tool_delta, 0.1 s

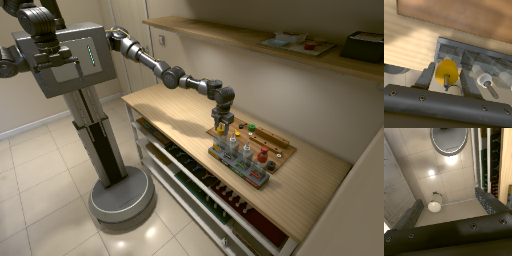R -483 309 687, 0 100 0, 75 0 66, 110. L 141 652 816, 0 100 0, 67 0 -74, 53. Base. Camera 819, -1 61 79, 100 2 0

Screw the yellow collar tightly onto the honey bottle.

R500500500 L499500500500500442500 B500500500
